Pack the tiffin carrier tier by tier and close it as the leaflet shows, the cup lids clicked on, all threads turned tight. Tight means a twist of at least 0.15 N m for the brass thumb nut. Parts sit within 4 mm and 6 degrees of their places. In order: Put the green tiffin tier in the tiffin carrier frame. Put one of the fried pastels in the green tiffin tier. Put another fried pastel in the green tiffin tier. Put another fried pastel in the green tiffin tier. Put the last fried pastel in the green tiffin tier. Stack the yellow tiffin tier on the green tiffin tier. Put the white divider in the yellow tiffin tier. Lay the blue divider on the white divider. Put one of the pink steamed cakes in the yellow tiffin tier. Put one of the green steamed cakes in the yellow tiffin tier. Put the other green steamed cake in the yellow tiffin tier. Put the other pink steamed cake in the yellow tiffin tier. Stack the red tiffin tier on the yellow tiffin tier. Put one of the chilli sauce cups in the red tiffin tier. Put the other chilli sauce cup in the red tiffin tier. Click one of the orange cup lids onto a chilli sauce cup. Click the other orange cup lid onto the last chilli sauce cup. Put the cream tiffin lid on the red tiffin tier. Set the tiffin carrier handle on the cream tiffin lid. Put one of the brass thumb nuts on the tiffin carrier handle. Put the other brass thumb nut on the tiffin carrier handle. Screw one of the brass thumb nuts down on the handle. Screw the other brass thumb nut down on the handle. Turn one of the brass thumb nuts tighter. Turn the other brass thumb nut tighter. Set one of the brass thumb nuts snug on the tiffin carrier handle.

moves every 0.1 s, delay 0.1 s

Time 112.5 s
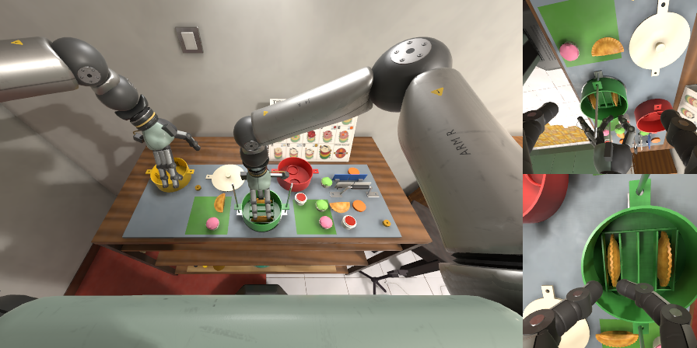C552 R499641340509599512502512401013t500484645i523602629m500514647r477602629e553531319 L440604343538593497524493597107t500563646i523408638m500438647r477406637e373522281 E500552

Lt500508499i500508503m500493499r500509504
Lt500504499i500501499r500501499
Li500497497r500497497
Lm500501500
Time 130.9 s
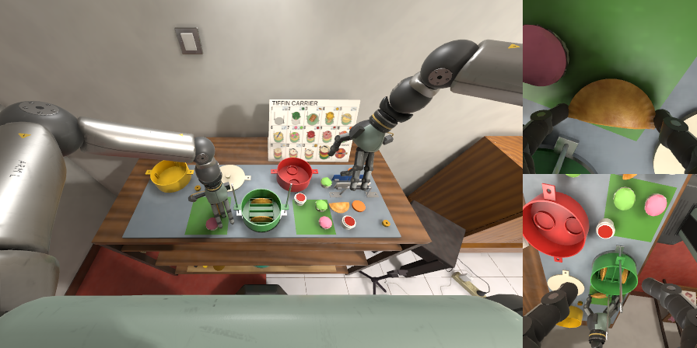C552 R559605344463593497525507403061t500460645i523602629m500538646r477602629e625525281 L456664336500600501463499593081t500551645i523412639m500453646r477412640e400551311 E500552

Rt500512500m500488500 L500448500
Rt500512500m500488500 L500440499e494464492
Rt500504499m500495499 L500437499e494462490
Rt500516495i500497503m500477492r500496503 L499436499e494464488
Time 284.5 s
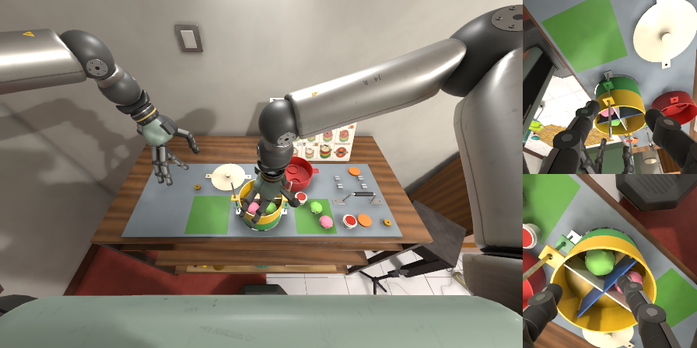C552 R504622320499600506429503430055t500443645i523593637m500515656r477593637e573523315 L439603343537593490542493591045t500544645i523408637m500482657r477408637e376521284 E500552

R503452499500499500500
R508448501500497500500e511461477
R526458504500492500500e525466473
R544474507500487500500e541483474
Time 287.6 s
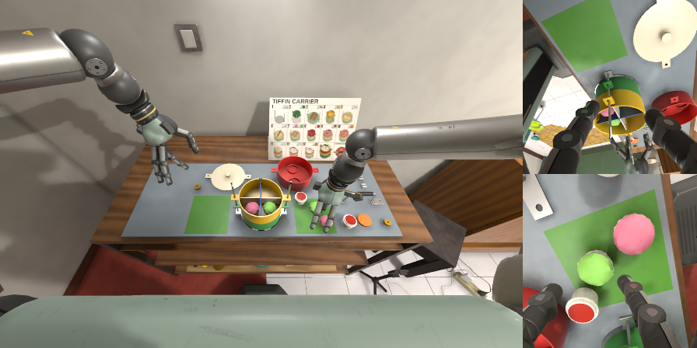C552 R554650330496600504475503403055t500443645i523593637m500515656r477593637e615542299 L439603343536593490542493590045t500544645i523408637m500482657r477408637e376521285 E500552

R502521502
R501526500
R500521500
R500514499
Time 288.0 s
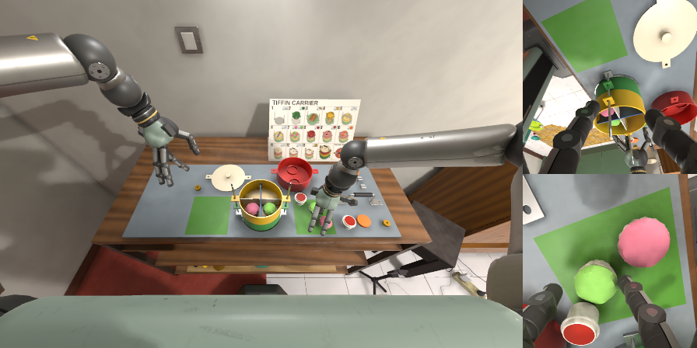C552 R555661331496600504475503403055t500443645i523593637m500516656r477593637e613547301 L439604343536593490542493591045t500544645i523408637m500482657r477408637e376521285 E500552

R501506499
hold
R500499499
hold
Rt500509501
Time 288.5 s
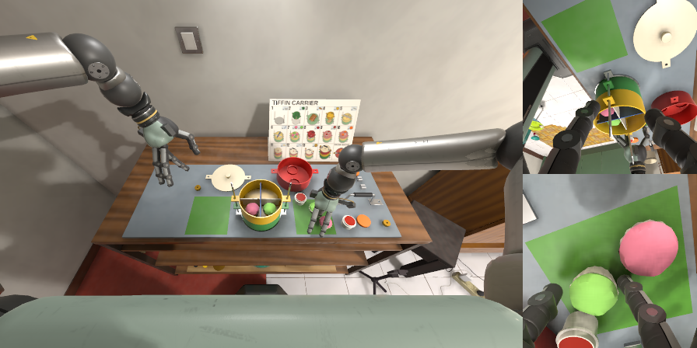C552 R555664331496600504475503403055t500443645i523593637m500516656r477593637e613550302 L439604343536593490542493591045t500544645i523408637m500482657r477408637e376521285 E500552

Rt500510501
Rt500510501
Rt500510500
Rt500510500
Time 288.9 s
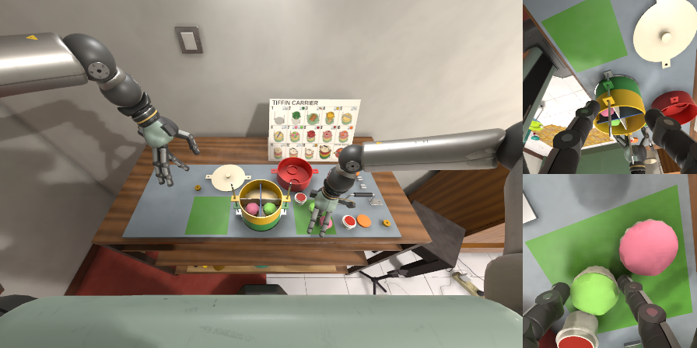C552 R555664331496600504475503403047t500451646i523593637m500516656r477593637e613550302 L439604343536593490542493591045t500544645i523408637m500482657r477408637e376521285 E500552

Rt500510500
Rt500510499
Rt500510499
Rt500510499
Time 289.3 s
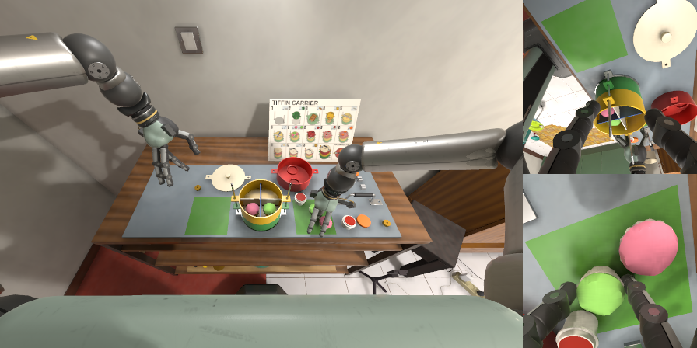C552 R555664331496600504475503403043t500459646i523593637m500519657r477593637e613550302 L439604343536593490542493591045t500544645i523408637m500482657r477408637e376521285 E500552

Rt500511499
Rt500510498
Rt500509498
hold
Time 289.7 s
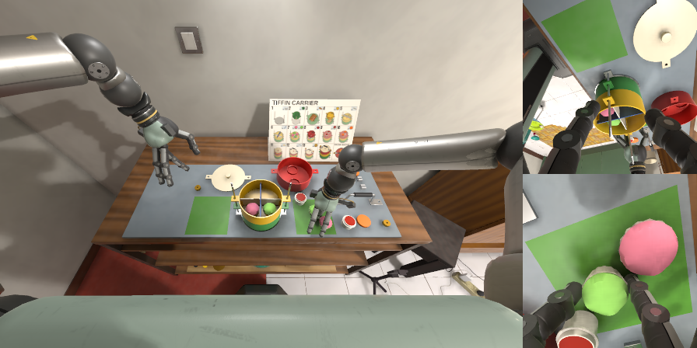C552 R555664331496600504475503403040t500465645i523593637m500523657r477593637e613550302 L439604343536593490542493591045t500544645i523408637m500482657r477408637e376521285 E500552

R500499499
R500493499
R500485499
R496474500500496500500
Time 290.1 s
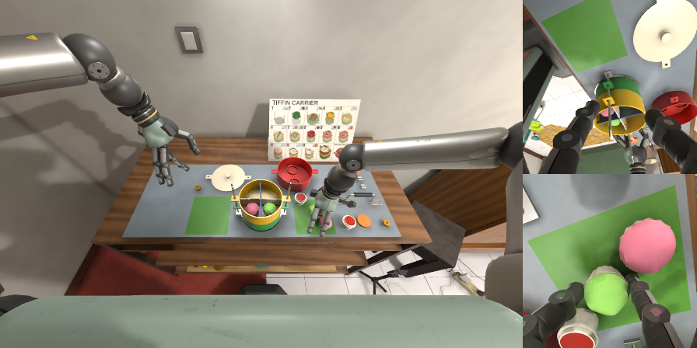C552 R555662331496600504475503403039t500467645i523593637m500523657r477593637e613549301 L439604343536593490542493591045t500544645i523408637m500482657r477408637e376521285 E500552

R492464500500490499500
R485452502500483499500
R480445503500478499500
R479442503500475499500
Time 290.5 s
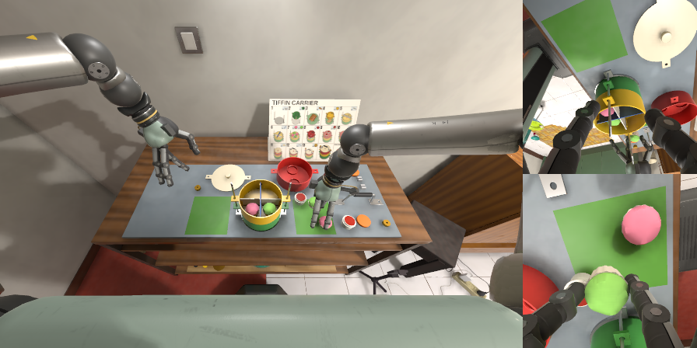C552 R550645332496600504493504400038t500467644i523593637m500523657r477593637e612541301 L439604343536593490542493590045t500544645i523408637m500482657r477408637e376521285 E500552

R479441503500474498500
R479442504499475498500e480465504
R477444507499474499500e477464503
R474450517499470499500e469463505
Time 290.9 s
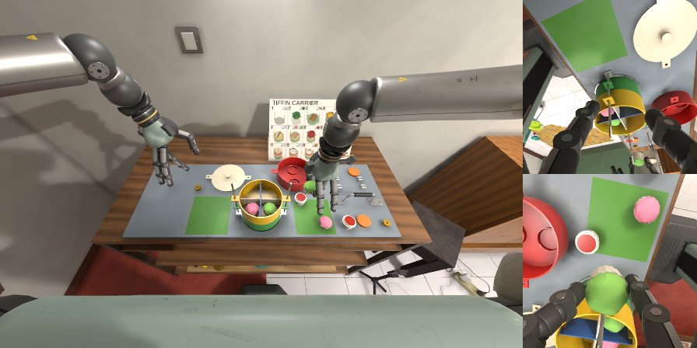C552 R540620333497600502531503405038t500467644i523593637m500523657r477593637e606526302 L439604343536593490542493591045t500544645i523408637m500482657r477408637e376521285 E500552

R472461528500467499500e458464508
R470477539500466499500e451475513
R470490543499465500500e449489517
R470498529499464500500e455496515
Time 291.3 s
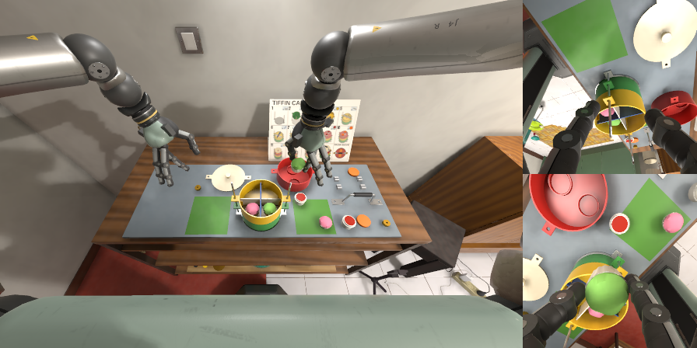C552 R528605347499600500573501431038t500468644i523593637m500523657r477593637e590512305 L439604344536593490542493591045t500544645i523408637m500482657r477408637e376521285 E500552

R470500507500463500500e467499510
R471501482500464501500
R471503467500465501500
R471509469500465501500
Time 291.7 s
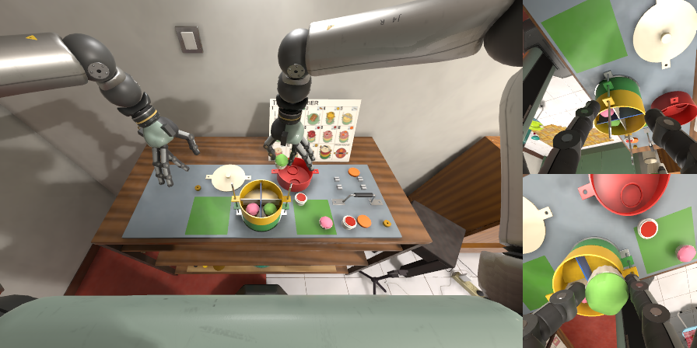C552 R514606347500600497598500479038t500468644i523593637m500523657r477593637e575510309 L439604343536593490542493591045t500544645i523408637m500482657r477408637e376521284 E500552

R470516479499464501500
R470524491498464502500
R470529499498464502500
R472530503499466502500
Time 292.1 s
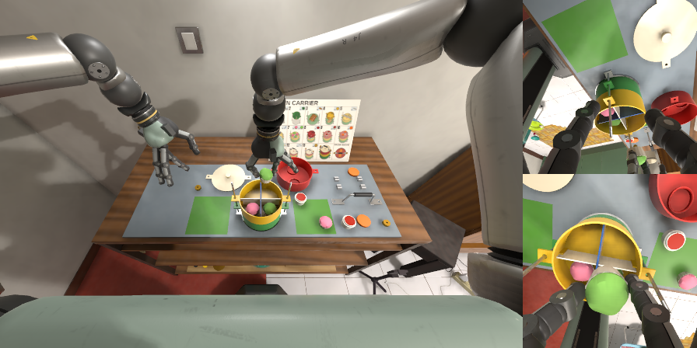C552 R501614340500600495594501533038t500468644i523593637m500523657r477593637e564511312 L439604344537593490542493591045t500544645i523408637m500482657r477408637e376521285 E500552

R474528503499469502500
R481526501500476501500
R488523500500485501500
R495519500500493501500
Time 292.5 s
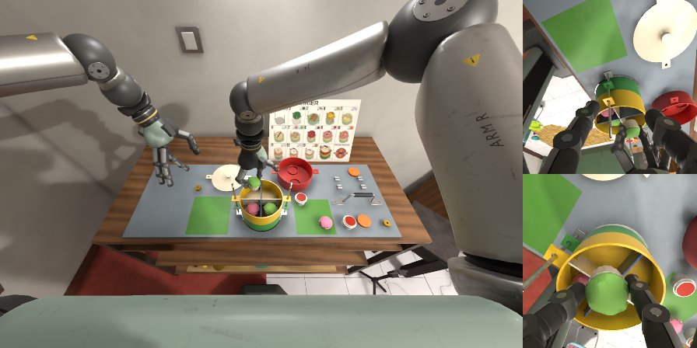C552 R491627341502600494573503568038t500468644i523593637m500523657r477593637e550517314 L439604343537593490542493591045t500544645i523408637m500482657r477408637e377521285 E500552

R500515500
R502508499
hold
hold
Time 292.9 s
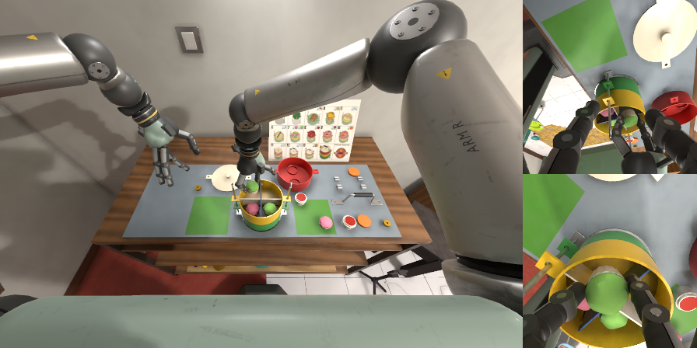C552 R490633342501600494571504571038t500468644i523593637m500523657r477593637e547521315 L439604343536593490542493591045t500544645i523408637m500482657r477408637e376521285 E500552

hold
hold
R502499499
hold
hold
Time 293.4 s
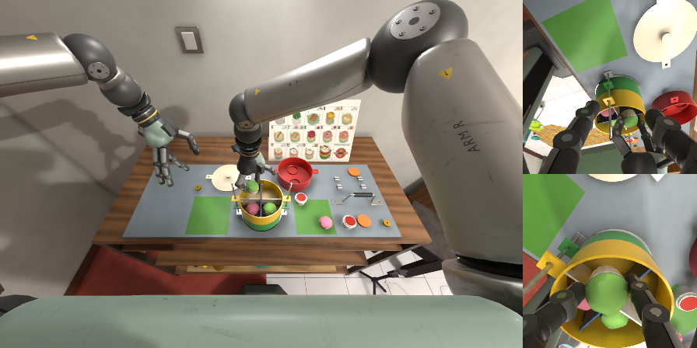C552 R490632342501600494571504571038t500468644i523593637m500523657r477593637e547521316 L439604343537593490542493591045t500544645i523408637m500482657r477408637e376521285 E500552

hold
R502500498
R502502499
R502504500
R501505499
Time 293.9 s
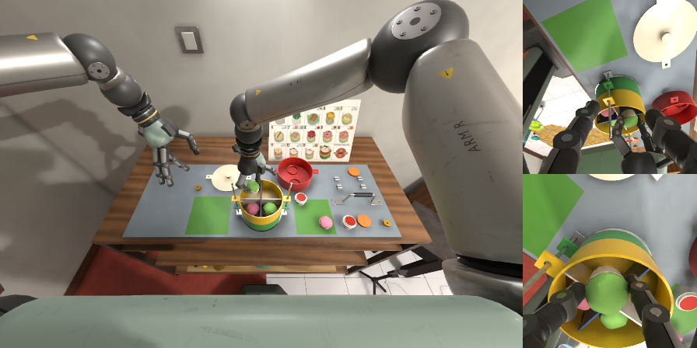C552 R490633342501600494571504571038t500468644i523593637m500523657r477593637e548522316 L439604343537593490542493590045t500544645i523408637m500482657r477408637e376521285 E500552

R501505499
R501505499
R501504499
R501504499
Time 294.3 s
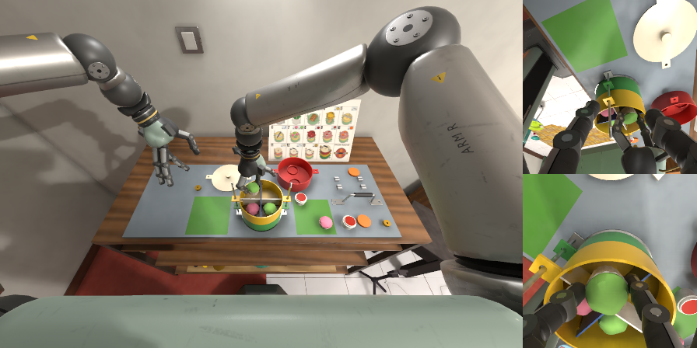C552 R490635342501600494571504571038t500468644i523593637m500523657r477593637e547523316 L439604343537593490542493591045t500544645i523408637m500482657r477408637e376521285 E500552

R502505499
R502505499
R501505499
R501505499
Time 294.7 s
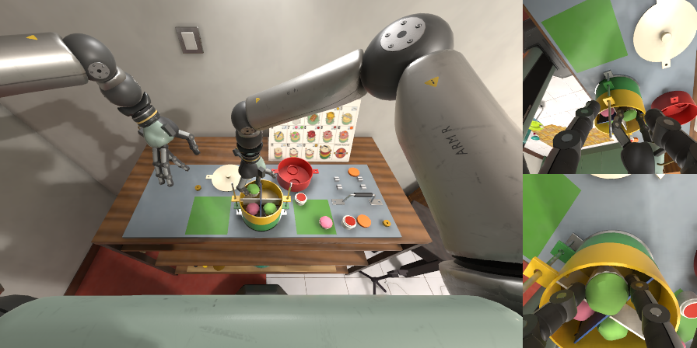C552 R490638342501600494571504571038t500468644i523593637m500523657r477593637e547525317 L439604343537593490542493591045t500544645i523408637m500482657r477408637e376521285 E500552

R501504499
R501504499
R501505498
R501505498
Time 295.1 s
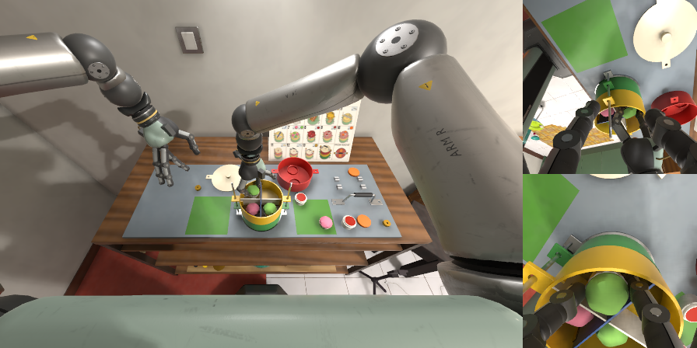C552 R490640342501600494571504571038t500468644i523593637m500523657r477593637e546526317 L439604343537593490542493591045t500544645i523408637m500482657r477408637e376521285 E500552

R501505499
R501505499
R501504499
R501504499
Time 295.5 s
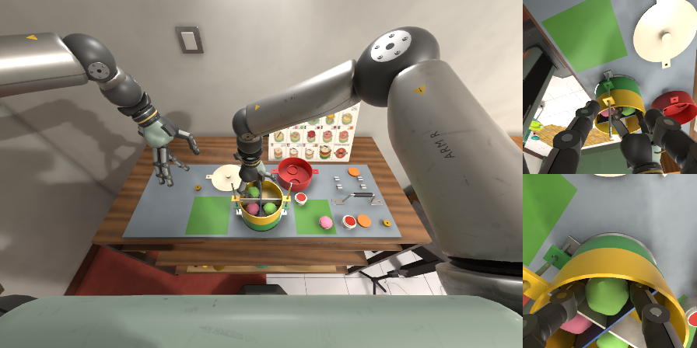C552 R490643342501600494571504571038t500468644i523593637m500523657r477593637e546528317 L439604343537593490542493591045t500544645i523408637m500482657r477408637e376521285 E500552

R501505499
R501505499
R501503499
R501501499
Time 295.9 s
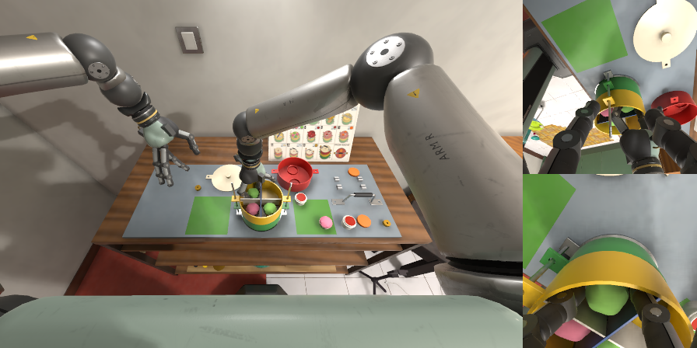C552 R490645342501600494571504571038t500468644i523593637m500523657r477593637e545530318 L439604343537593490542493591045t500544645i523408637m500482657r477408637e376521285 E500552

hold
hold
Rt500493500m500499500
Rt500492500m500499500
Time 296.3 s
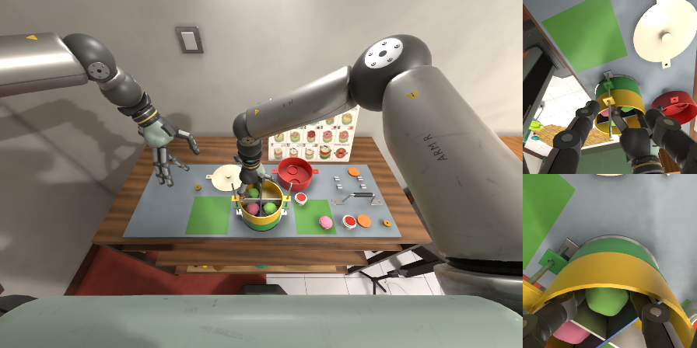C552 R490646342501600494571504571038t500468644i523593637m500523657r477593637e545530318 L439604343537593490542493591045t500544645i523408637m500482657r477408637e376521285 E500552

Rt500491501m500499500
Rt500492500m500501500
Rt500492500m500501500
Rt500494499
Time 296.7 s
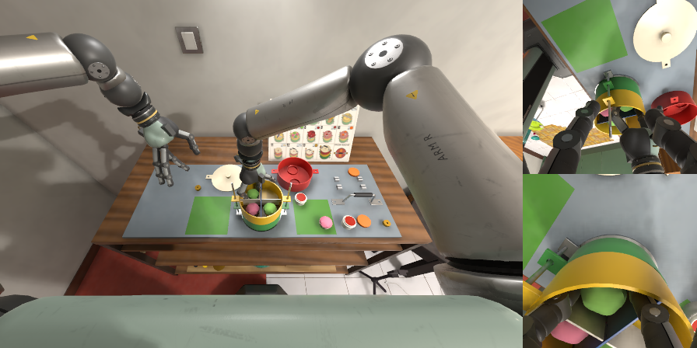C552 R490646342501600494571504571044t500460645i523593637m500522657r477593637e545530318 L439604343536593490542493591045t500544645i523408637m500482657r477408637e376521285 E500552

Rt500497499
Rt500500499
Rt500503499m500501500
Rt500505500
Rt500507500
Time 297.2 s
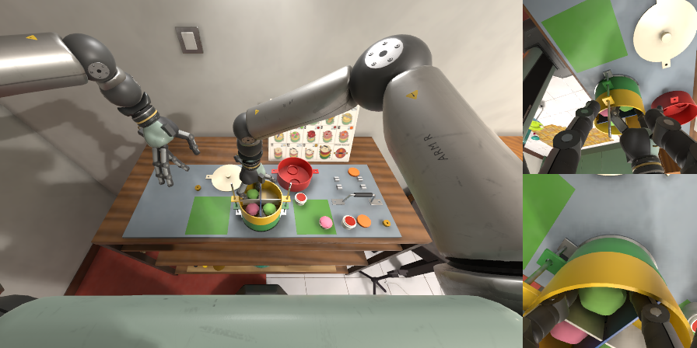C552 R490646342501600494571504571046t500459644i523593637m500522657r477593637e545530318 L439604343537593490542493590045t500544645i523408637m500482657r477408637e376521285 E500552

Rt500505501
hold
Rt500501502
R502500499t500498501
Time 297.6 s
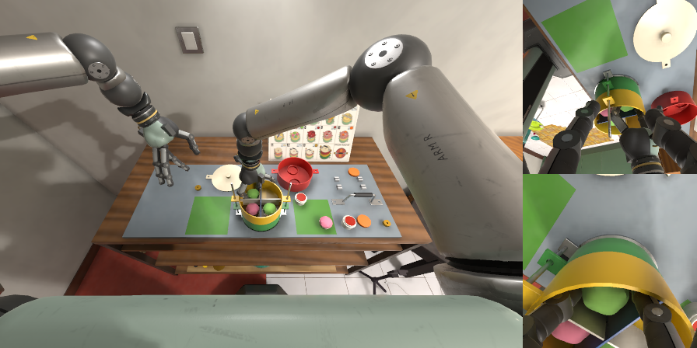C552 R490646342501600494571504571043t500464644i523593637m500524657r477593637e545530318 L439604343537593490542493591045t500544645i523408637m500482657r477408637e376521285 E500552

Rt500496501
Rt500495500
Rt500496499
Rt500497498
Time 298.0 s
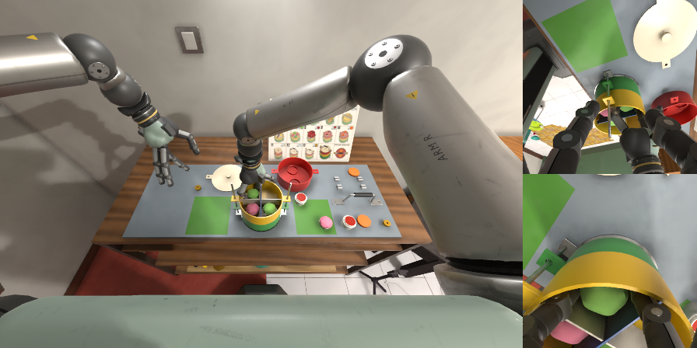C552 R490646342501600494571504571045t500460645i523593637m500523657r477593637e545530318 L439604343537593490542493591045t500544645i523408637m500482657r477408637e376521285 E500552

hold
Rt500499498
R501498499t500501499
R502496500t500503500
R502494500t500504501
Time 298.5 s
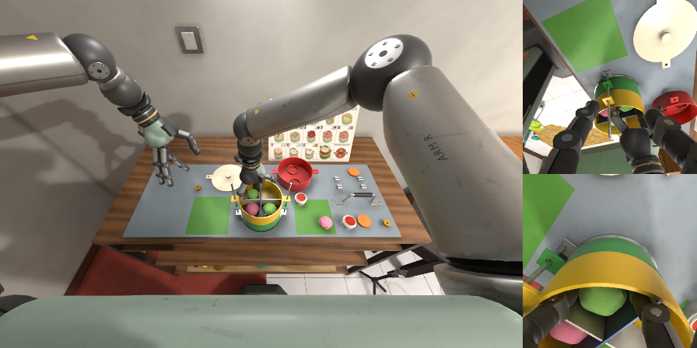C552 R490646342501600494571504571045t500460643i523593637m500522657r477593637e545530318 L439604343536593490542493590045t500544645i523408637m500482657r477408637e376521285 E500552

R502494500t500502501
R502494500t500500501
hold
hold
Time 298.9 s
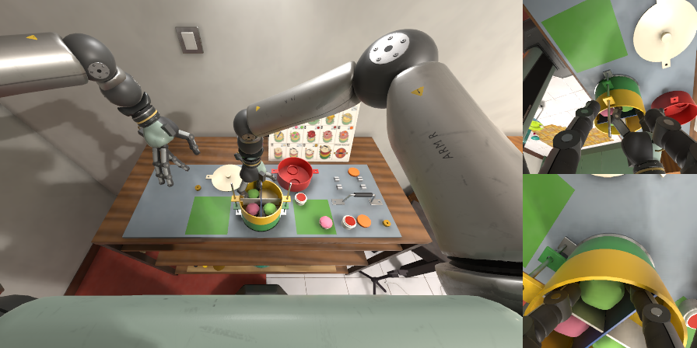C552 R491643343501600494571504571043t500462644i523593637m500522657r477593637e546529318 L439604343537593490542493591045t500544645i523408637m500482657r477408637e376521285 E500552

R501498499
R501495499
R501489499
R501484499
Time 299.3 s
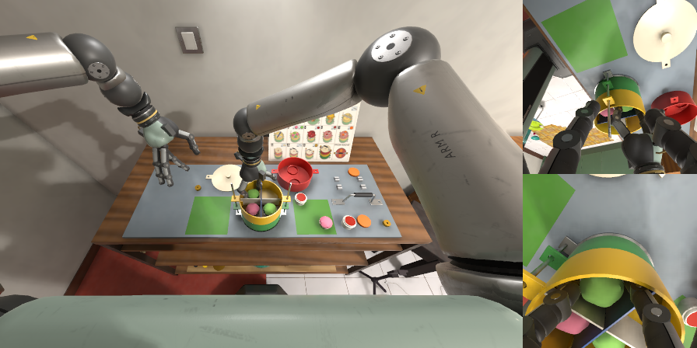C552 R491642343501600494571504571044t500461644i523593637m500522657r477593637e546528317 L439604343537593490542493591045t500544645i523408637m500482657r477408637e376521285 E500552

R501478499
R501474498
R501472498
R500475498
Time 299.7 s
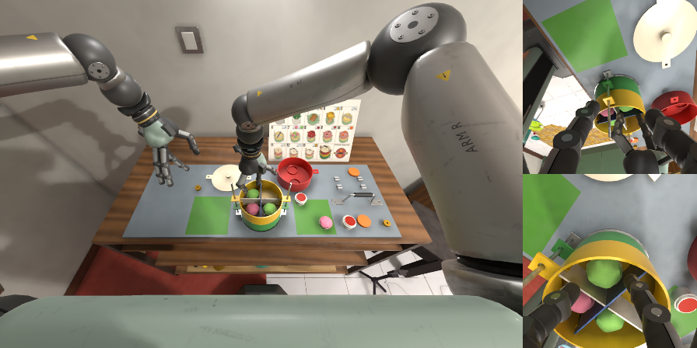C552 R491632343501600494571503570044t500461644i523593637m500522657r477593637e548522316 L439604343537593490542493590045t500544645i523408637m500482657r477408637e376521285 E500552

R500484498
hold
hold
hold
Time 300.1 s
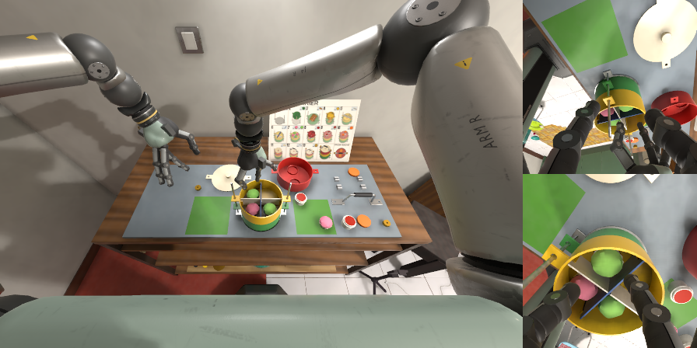C552 R490627342501600494571504571044t500461644i523593637m500522657r477593637e549518314 L439604343537593490542493591045t500544645i523408637m500482657r477408637e376521285 E500552

hold
R501493499
R501485499
R501474499
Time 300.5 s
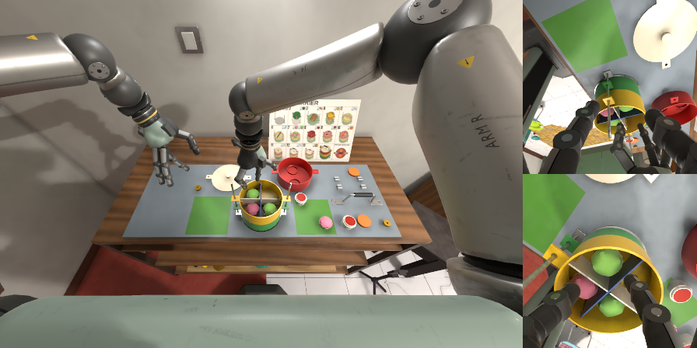C552 R490625342501600494571504571044t500461644i523593637m500522657r477593637e549517314 L439604343536593490542493591045t500544645i523408637m500482657r477408637e376521285 E500552

R501467499
R501471499
R501480498
R501490499
